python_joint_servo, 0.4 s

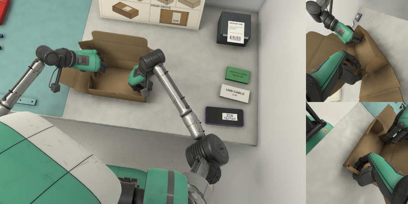R joints 41 24 -46 87 50 -88 -49, 468 -113 821, 2 -41 -91, 3 91 -41, 6, tips 16 37 122, 23 57 122, 6 59 121, -11 44 57, -22 42 51. L joints 27 28 -31 94 64 -62 -67, 509 83 849, 35 -7 -94, -7 99 -10, 19, tips 15 -29 124, 24 -62 126, 6 -63 125, -10 -40 66, -22 -39 59. Torso joints 306. Base. Camera 49 -169 1829, 34 2 -94, 14 -99 3
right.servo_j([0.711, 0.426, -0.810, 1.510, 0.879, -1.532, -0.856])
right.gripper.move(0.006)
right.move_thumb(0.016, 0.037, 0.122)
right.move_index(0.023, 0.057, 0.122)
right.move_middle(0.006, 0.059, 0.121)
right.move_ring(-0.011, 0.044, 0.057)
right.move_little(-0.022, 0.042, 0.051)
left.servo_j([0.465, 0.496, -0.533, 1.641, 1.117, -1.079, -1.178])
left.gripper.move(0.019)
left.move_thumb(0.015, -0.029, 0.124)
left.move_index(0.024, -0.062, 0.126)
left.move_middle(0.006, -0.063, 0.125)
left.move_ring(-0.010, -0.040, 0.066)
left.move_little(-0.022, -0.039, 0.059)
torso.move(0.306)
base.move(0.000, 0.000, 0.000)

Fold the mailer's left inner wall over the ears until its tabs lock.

right.servo_j([0.715, 0.418, -0.824, 1.498, 0.866, -1.538, -0.851])
right.gripper.move(0.000)
right.move_thumb(0.019, 0.064, 0.110)
right.move_index(0.022, 0.050, 0.119)
right.move_middle(0.005, 0.051, 0.118)
right.move_ring(-0.011, 0.044, 0.056)
right.move_little(-0.021, 0.041, 0.051)
left.servo_j([0.468, 0.507, -0.525, 1.626, 1.159, -1.091, -1.228])
left.gripper.move(0.004)
left.move_thumb(0.015, -0.036, 0.124)
left.move_index(0.024, -0.052, 0.126)
left.move_middle(0.006, -0.055, 0.125)
left.move_little(-0.021, -0.039, 0.059)
